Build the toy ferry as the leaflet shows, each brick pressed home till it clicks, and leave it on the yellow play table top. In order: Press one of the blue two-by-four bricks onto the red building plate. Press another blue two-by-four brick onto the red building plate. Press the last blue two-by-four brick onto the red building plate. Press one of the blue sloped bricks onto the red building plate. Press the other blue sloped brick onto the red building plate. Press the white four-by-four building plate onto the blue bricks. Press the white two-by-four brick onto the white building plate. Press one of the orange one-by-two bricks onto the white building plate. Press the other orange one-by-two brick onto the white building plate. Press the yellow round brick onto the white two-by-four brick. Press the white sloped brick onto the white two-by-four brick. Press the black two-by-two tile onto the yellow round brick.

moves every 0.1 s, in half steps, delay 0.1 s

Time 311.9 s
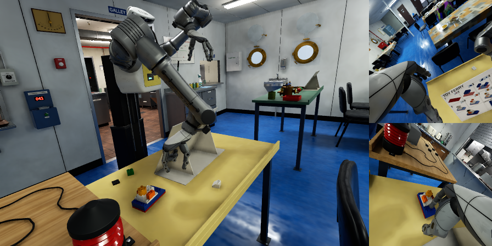C515 R492587407498600499403498474029t513519634i516583635m506547580r489544571e468471402 L525483508493599508415490551104t509510633i525388635m506387635r489387631e543412595

R566512522500452500500
R564516521500454500500
R566518524498454498500
R568520524498454498500e560516543
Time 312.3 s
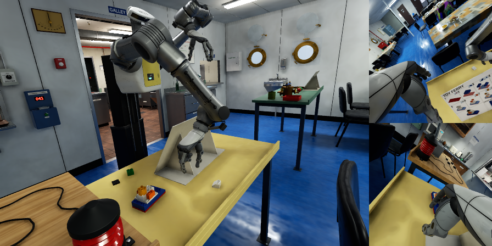C515 R507590411497600499419497442029t513519634i516583635m506547580r489544571e481474409 L525483508493599508415490551104t509510633i525388635m506387635r489387631e543412595

R568524524498454500500
R566528522500458500500
R562528521500462498500
R550528518500470498500
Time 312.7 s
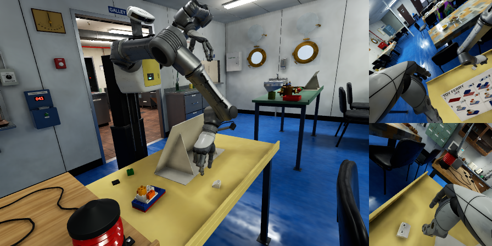C515 R522596415498600498443497418029t513519634i516583635m506547580r489544571e492477418 L525483508493599508415490551104t509510633i525388635m506387635r489387631e543412595

R537528514498478498500
R521524508498486498500
R509516505500492498500
R504510502
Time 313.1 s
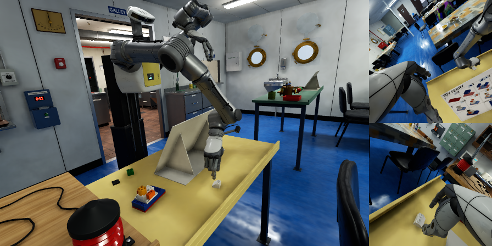C515 R531602418498600498458497409029t513519634i516582635m506547580r489544571e497483423 L525483508493599508415490551104t509510633i525388635m506387635r489387631e543411595

hold
R498500502
hold
hold
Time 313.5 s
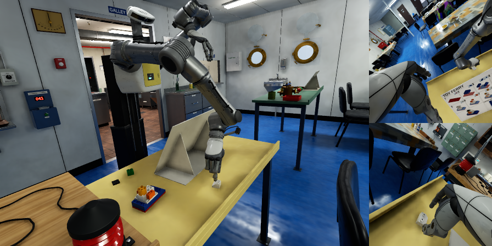C515 R531604418499600498460498409029t513519634i516583635m506547580r489544571e498484424 L525483508493599508415490551104t509510633i525388635m506387635r489387631e543411595

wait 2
R496506504498500502500
R496514502
R498524502498498500500
R498528502
